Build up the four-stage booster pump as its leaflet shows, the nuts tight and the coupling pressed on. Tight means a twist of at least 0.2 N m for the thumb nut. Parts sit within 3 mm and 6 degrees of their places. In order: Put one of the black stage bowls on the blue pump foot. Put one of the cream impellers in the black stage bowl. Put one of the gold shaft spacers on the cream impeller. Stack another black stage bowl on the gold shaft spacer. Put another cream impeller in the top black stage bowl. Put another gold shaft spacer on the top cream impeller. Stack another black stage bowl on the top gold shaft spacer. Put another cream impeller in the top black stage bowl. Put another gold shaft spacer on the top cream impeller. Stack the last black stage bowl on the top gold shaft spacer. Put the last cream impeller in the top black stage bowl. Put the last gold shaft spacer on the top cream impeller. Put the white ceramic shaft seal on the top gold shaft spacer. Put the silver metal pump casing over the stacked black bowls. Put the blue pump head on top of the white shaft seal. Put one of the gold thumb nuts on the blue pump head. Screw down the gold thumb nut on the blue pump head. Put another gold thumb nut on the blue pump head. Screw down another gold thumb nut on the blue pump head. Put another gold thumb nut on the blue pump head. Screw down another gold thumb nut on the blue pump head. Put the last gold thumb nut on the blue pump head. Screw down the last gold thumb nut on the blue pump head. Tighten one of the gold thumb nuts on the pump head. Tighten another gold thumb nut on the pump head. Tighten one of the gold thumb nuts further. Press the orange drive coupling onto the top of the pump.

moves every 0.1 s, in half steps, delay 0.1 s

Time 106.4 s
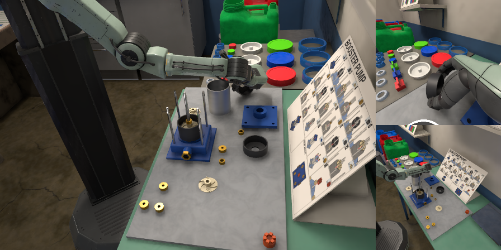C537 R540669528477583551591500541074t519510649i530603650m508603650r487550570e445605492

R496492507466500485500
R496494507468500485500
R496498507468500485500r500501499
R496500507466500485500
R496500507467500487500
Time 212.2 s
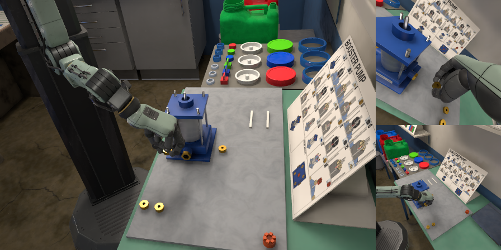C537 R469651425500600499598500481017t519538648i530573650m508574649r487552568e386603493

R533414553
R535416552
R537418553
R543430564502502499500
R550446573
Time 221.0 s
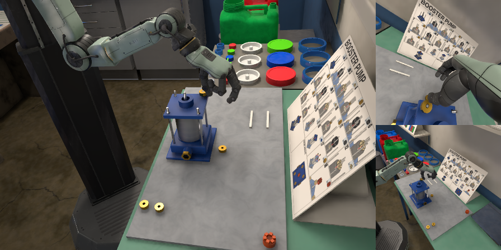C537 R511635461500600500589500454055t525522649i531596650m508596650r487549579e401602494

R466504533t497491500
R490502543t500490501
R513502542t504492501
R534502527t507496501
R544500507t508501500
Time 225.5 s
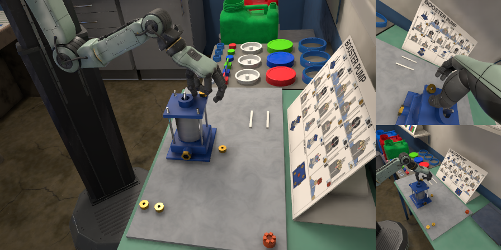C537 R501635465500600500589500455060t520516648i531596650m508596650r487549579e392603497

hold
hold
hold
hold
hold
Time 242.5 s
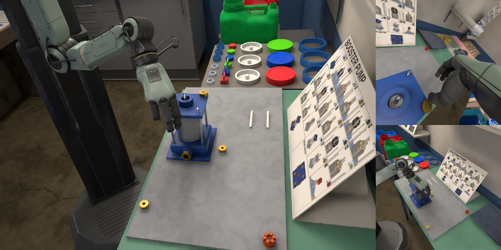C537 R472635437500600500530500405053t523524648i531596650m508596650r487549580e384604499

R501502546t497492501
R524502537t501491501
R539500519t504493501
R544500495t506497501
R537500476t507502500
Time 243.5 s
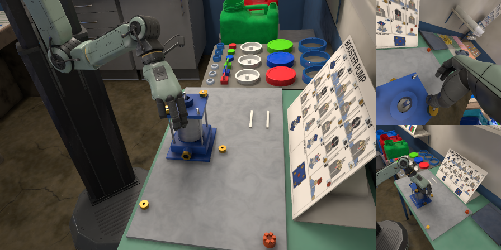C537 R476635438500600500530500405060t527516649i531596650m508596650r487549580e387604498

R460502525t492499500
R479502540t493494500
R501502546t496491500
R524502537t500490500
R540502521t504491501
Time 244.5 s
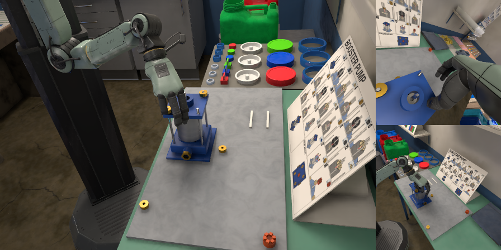C537 R478635442500600500531500405067t522510649i531596650m508596650r487549580e387604498

R459498481t496506500
R454500506t492503500
R460502525t492499500
R479502540t493494500
R501502546t496491500
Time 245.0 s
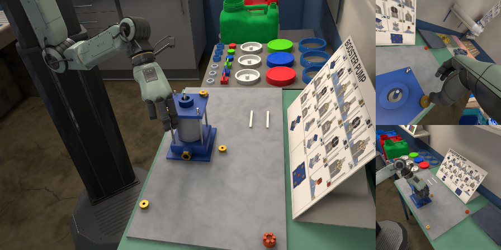C537 R469635439500600500530500405051t520525648i531596650m508596650r487549580e381604501

R524502539t500489501
R541502523t504490501
R546500499t508494501
R539500476t508500500
R517500459t505503500
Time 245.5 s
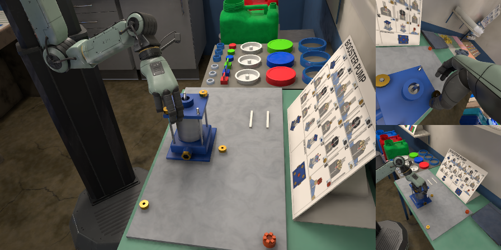C537 R475635446500600500531500405066t517510649i531596650m508596650r487549580e384604500

R493500456t503505500
R471498467t499506500
R457498484t496505500
R452502506t491503500
R458502527t492499500
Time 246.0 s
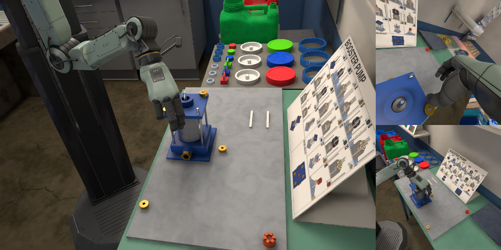C537 R474635437500600500530500405057t526519649i531596650m508596650r487549580e386604499

R473504548t492493500
R490502557t496490500
R500500540t499492500
Rt501497500
R500502500t503500501
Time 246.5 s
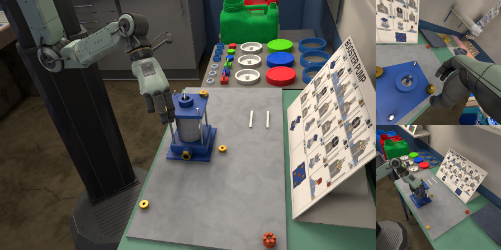C537 R468635447500600499531499405060t516516648i531596650m508596650r487549580e377604502

hold
Rt502501500
Rt501501500
hold
hold
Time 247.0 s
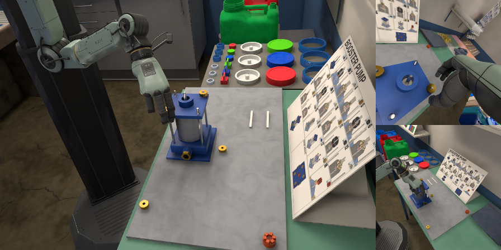C537 R468635447500600500531500405060t519516649i531596650m508596650r487549580e377604502

hold
R500500500
R504500501
R523500499
R542500495
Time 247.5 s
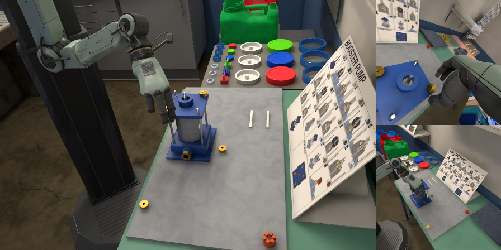C537 R468635447500600500531500405060t519517649i531596650m508596650r487549580e378604502

R545500484
R537498472
R517498461t500506500
R495500456
R471500467t498505499
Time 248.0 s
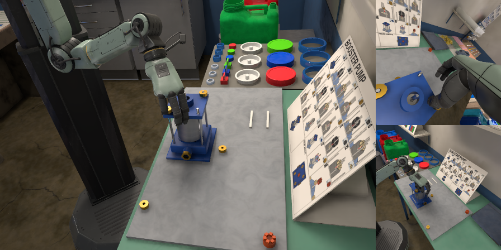C537 R478635442500600500531500405062t521514649i531596650m508596650r487549580e388603498

R457500482
R453500502t490503499
R459502523t492497500
R481502539t495495500
R503500543t498495501
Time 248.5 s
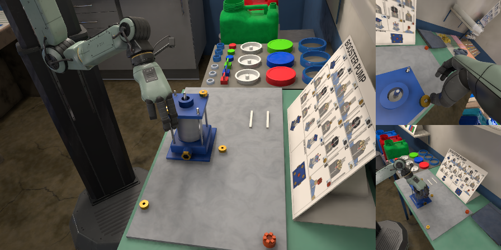C537 R469635439500600500531500405054t518522648i531596650m508596650r487549580e381604501

R525500534t501495501
R541500517t503496501
R542500493t505499500
R538500474t507503500
R519500459t505506500
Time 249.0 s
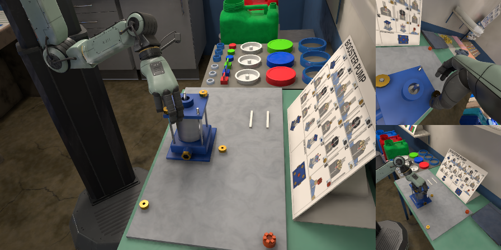C537 R475635446500600500531500405066t516510649i531596650m508596650r487549580e384604500

R496498453t502508500
R472498465t499507500
R457500482t496505500
R454500506
R460500527t496498500
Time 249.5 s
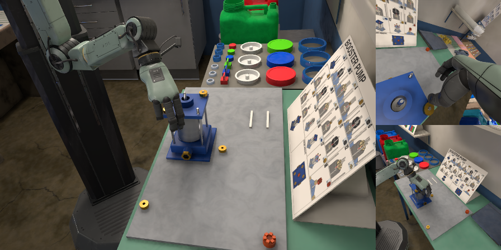C537 R473635437500600500531500405056t523521649i531596650m508596650r487549580e385604499

R479502546t497495500
R496502554t499494500
R503500537t501495500
R502500512t501497500
Rt501499500
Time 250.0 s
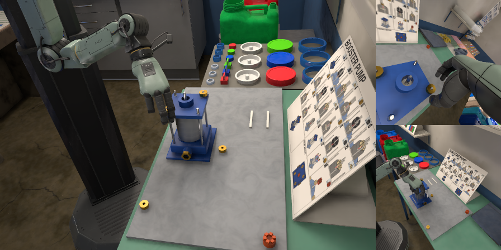C537 R468635447500600499531499405059t518517649i531596650m508596650r487549580e377604502

Rt501500500
hold
hold
hold
R523500499
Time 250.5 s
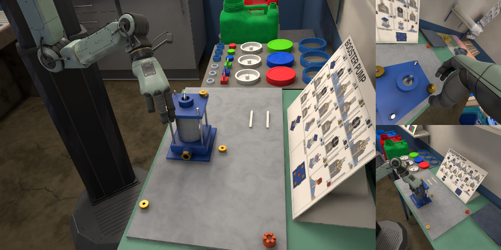C537 R468635447500600500531500405060t519516649i531596650m508596650r487549580e377604502

R544500495
R547500483
R537500472
R517498461t501507500
R493498456t499507500
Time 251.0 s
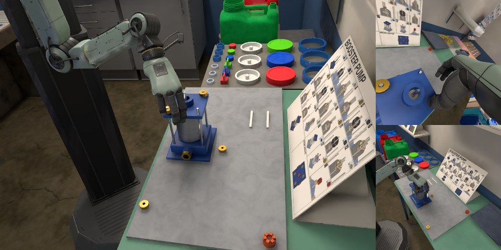C537 R477635444500600500531500405065t520512649i531596650m508596650r487549580e386604499

R470500465t498506500
R457500482t495503500
R456500507
R465500528t498497500
R479502546t499495500
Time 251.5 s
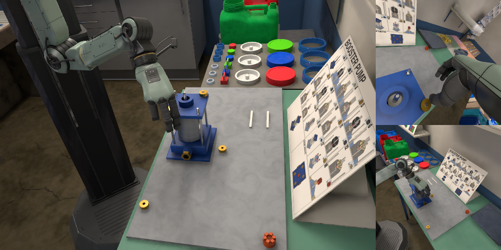C537 R472635437500600500531500405056t520521649i531596650m508596650r487549580e383604500

R493502552t501494500
R501500537t502494501
Rt502497500
Rt501500500
hold
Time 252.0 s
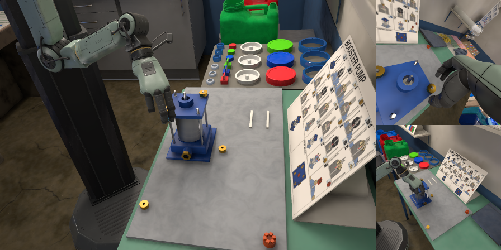C537 R468635447500600499531499405061t519516649i531596650m508596650r487549580e377604502

hold
hold
hold
R523500499
R544500495
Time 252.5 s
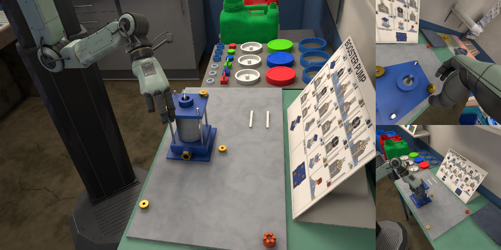C537 R468635447500600500531500405060t519516649i531596650m508596650r487549580e377604502

R547500483
R537500472
R517500461t501507500
R493500456t499506500
R470498465t497505500
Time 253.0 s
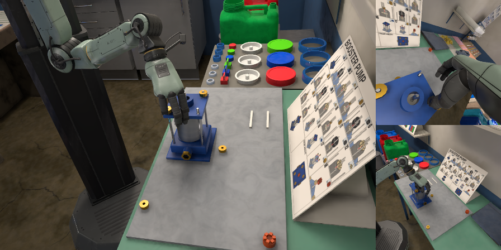C537 R478635442500600500531500405062t522514649i531596650m508596650r487549580e388603498

R457498482
R456500507t496500500
R465502528t498498500
R479502546t499495500
R493500552t501495500
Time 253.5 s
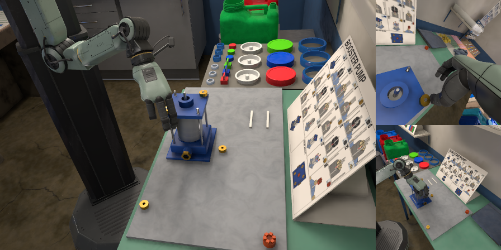C537 R469635439500600500531500405055t518521649i531596650m508596650r487549580e381604501

R500500535t502495500
hold
R501502502t501500500
hold
hold
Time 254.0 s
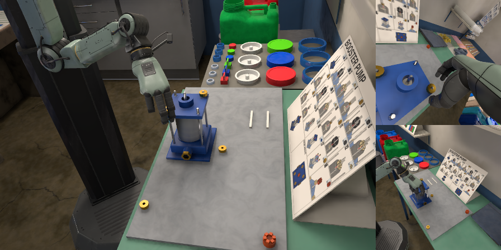C537 R468635447500600500531500405060t519516649i531596650m508596650r487549580e377604502

hold
hold
R525498499
R546498494
R545500484
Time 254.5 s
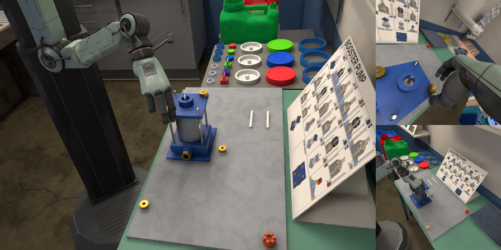C537 R470635447500600500531500405060t519517649i531596650m508596650r487549580e379604501

R535500472
R517500461t501506500
R495500456t499506500
R470500465t498505500
R457500482t495503500
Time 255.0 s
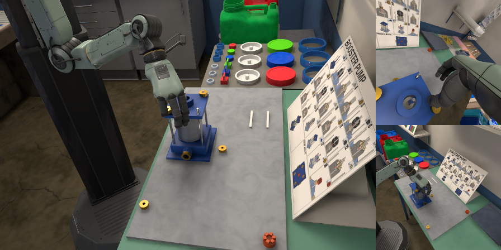C537 R478635439500600500531500405060t524516649i531596650m508596650r487549580e388603498

R456500505
R462500526t496497500
R479502546t498495500
R492502555t500495500
R500500535t502495500
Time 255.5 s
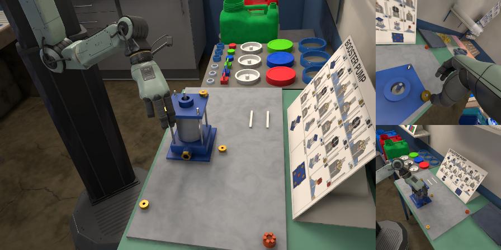C537 R468635442500600500531500405056t516521649i531596650m508596650r487549580e379604502

R502500512t502498500
hold
hold
hold
hold
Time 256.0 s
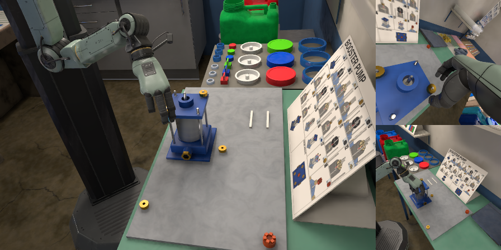C537 R468635447500600500531500405060t519516649i531596650m508596650r487549580e377604502

hold
R523500499
R544500495
R547500483
R537500472t501503500
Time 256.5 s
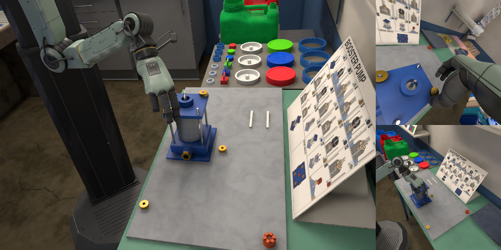C537 R473635447500600500531500405062t519514649i531596650m508596650r487549580e382604500

R515498462
R493498456t500506500
R470500465t497505500
R457500482
R456500507t495500500
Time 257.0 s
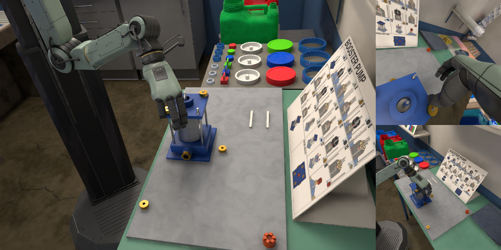C537 R476635437500600500530500405057t522519649i531596650m508596650r487549580e387604498

R463500528t497498500
R479502546t499495500
R493502552t501495500
R500500535t502495500
hold
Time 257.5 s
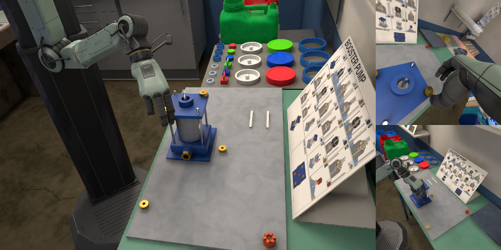C537 R468635444500600500531500405057t517519649i531596650m508596650r487549580e378604502

Rt501499500
Rt501500500
hold
R501500502
hold
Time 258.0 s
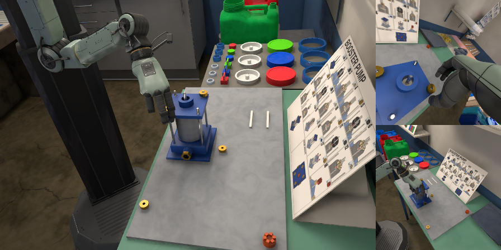C537 R468635447500600500531500405060t519516649i531596650m508596650r487549580e377604502

hold
hold
R499482498t500504500i500496500m500496500
R496466493t500507500i500493500m500492500
R486466467t500510500i500490500m500490500
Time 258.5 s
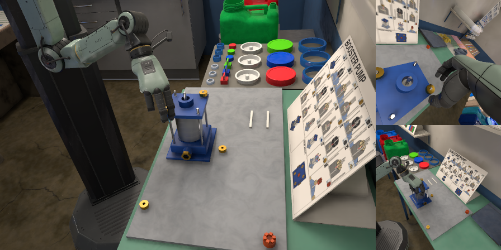C537 R468634447500600500531500405059t519517649i531595650m508595650r487549580e378604502

R475476439t500509500i500495500m500494500
R470496421t500503500i500495500m500496500
R465522414t500503500
R466546418498498501500m500497499
R471560427t501511498i499494499m500494498r500500497
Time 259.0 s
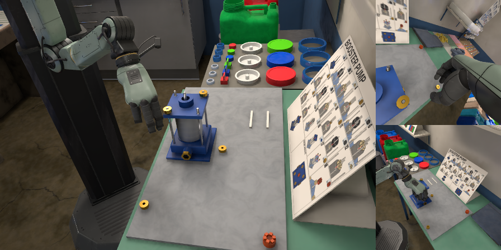C537 R460632428500600501531501405038t519527649i531584650m508584650r487549580e380604501

R473568433t500501500i500499500m501500500r500499500
R473572433i500501500r500500501
R471574434m500503501
R472572435498500499500
R475566441
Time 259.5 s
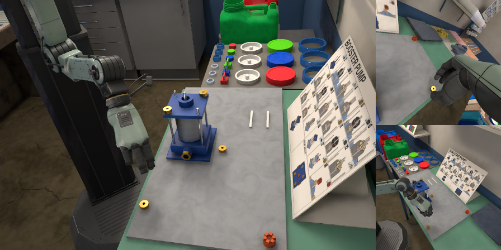C537 R453651408500600501532501405035t519529649i530584650m508584650r487548580e382604500

R480560448
R484552461
R487544473
R494534487498498501500
R499524496
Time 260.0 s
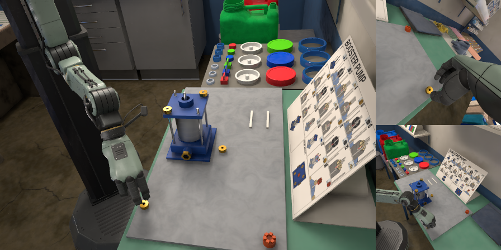C537 R448666397500600501532501405036t519529649i530584650m508584650r487548580e385603495

hold
R500502500
hold
hold
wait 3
R500516500
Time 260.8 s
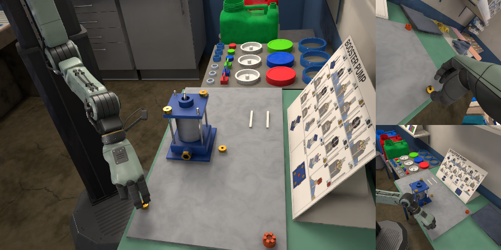C537 R448668396500600500533500406036t519529649i530584650m508584650r487548580e385603494

R500532500
R500536500
R500534500
R500528500
R500518500
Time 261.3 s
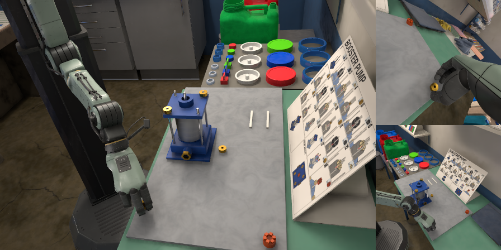C537 R448676397500600500533500406036t519529649i530584650m508584650r487548580e386603494

R500512500
R501510502
R500506500
R500502500
hold
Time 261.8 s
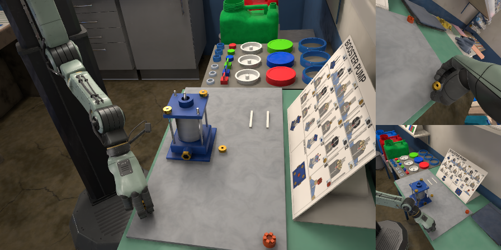C537 R448679397500600500533500406036t519529649i530584650m508584650r487548580e386603493

hold
Rt500502500i500499500m500498500
Rt500506500i500495500m500495500
Rt500509500i500492500m500491500
Rt500511500i500490500m500490500
Rt500504500i500495500m500495500
Rt500500499i500499500m500499500
Rt501509497i499496498m500495497r500500498
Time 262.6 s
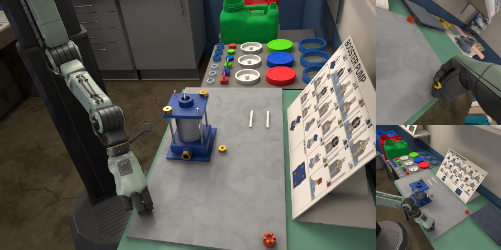C537 R448679397500600500533500406019t519537649i531575650m508575651r487548580e386603493

Rt502519494i499492497m500491496r500500496
Rt503525492i498488496m499488495
Rr500500496
Rt502523492r500500497
Ri498488496r500500497
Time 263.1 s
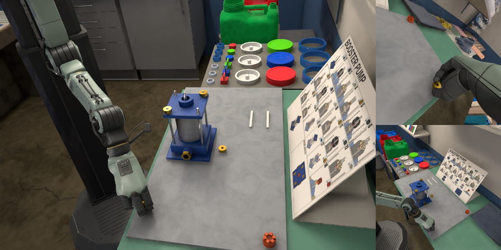C537 R448679397500600500533500406015t520539648i531575650m507573649r487549576e386603493

Rr500501497
R500496500
R500484500r500501497
R503470503
R513452515500498500500r500501497
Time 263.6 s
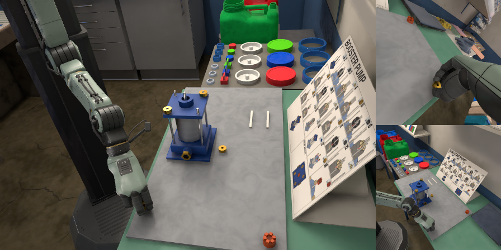C537 R448678397500600500533500406015t520539648i531575650m507573649r487550571e386603493

R526436530500494500500
R540432542500494500500
R550432554502494499500r500501499
R554432559502492499500
R554434559502492499500
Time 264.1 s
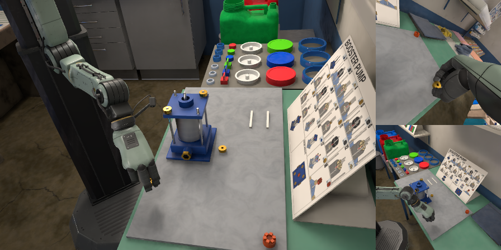C537 R457661406500600499537499407015t520539648i531575650m507573649r487551568e384604497

R554434559502492499500
R554432559502492501500
R554430559502492501500
R556432558502494499500
R556438560502494499500
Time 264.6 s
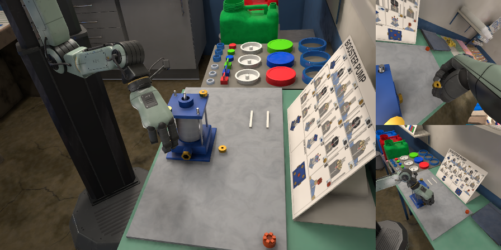C537 R471642422500600499544499410015t520540648i531575650m507573649r487552567e386604497

R557446562502492499500
R559460561502492499500
R556476560502492501500
R549488552502492501500
R538496543502494499500
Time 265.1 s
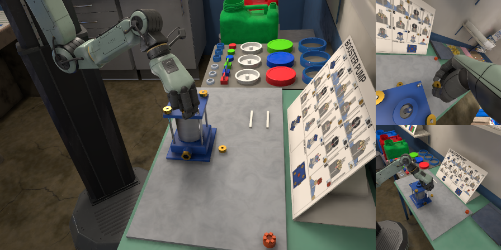C537 R487629439500600499549499413015t520540648i531575650m507573649r487552567e394603495

R525500528502494499500
R516500518502492499500
hold
R502500501
hold
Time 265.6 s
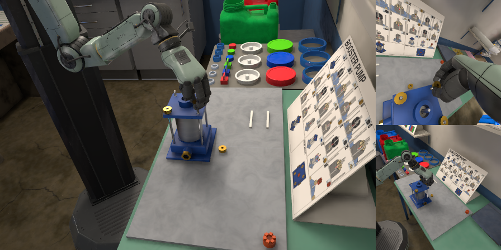C537 R493629447500600500554500416015t520540648i531575650m507573649r487552567e397602495

hold
hold
Rt501522493i498487496
hold
hold
R500504500
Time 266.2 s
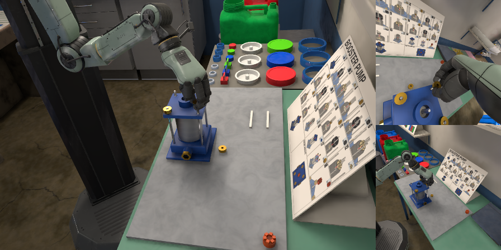C537 R493629447500600500554500416015t518539648i531574650m507573649r487552567e397602495

R500510500
R498514501
R498514501
R500512500
R500512500
